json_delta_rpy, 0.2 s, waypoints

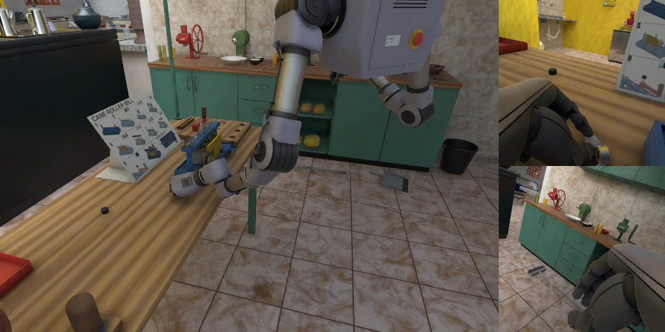R 458 -328 321, 38 15 -92, 87 -41 29, 14, tips 15 32 124, 22 61 125, 5 61 125, -11 40 66, -27 38 60. L 368 489 19, 68 4 -74, -5 -99 -10, 0, tips 14 -35 124, 21 -55 125, 5 -43 67, -11 -40 59, -27 -38 54. Base. Camera -604 729 645, 76 -43 -48, -49 -87 1

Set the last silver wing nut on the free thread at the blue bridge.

{"right": {"thumb": {"thumb_x": 0.0, "thumb_y": 0.1, "thumb_z": 0.0}, "index": {"index_x": 0.4, "index_y": 0.0, "index_z": 0.0}, "ring": {"ring_x": -0.1, "ring_y": 0.0, "ring_z": 0.1}, "little": {"little_x": -0.3, "little_y": -0.1, "little_z": -0.7}}, "left": {"position": {"x": 0.0, "y": 0.0, "z": 2.0}, "thumb": {"thumb_x": 3.0, "thumb_y": -16.0, "thumb_z": -5.5}, "index": {"index_x": -1.0, "index_y": 16.0, "index_z": -7.0}, "middle": {"middle_x": 0.0, "middle_y": 0.0, "middle_z": -3.0}, "ring": {"ring_x": 0.0, "ring_y": -1.0, "ring_z": -2.0}, "little": {"little_x": 0.0, "little_y": -1.0, "little_z": -2.0}}, "base": {"forward": -0.1, "left": 0.1, "turn_left": 0.0}}
